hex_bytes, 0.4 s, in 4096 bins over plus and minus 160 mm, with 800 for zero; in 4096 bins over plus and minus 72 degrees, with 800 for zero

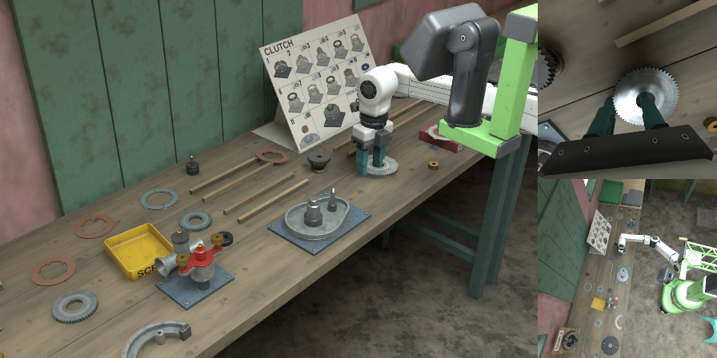R 246 787 1317, 0 100 0, 83 0 55, 43. Base. Camera 1625, -1 53 85, 100 2 0

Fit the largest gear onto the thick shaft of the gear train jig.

6D54EE59180280582AA4E800800800
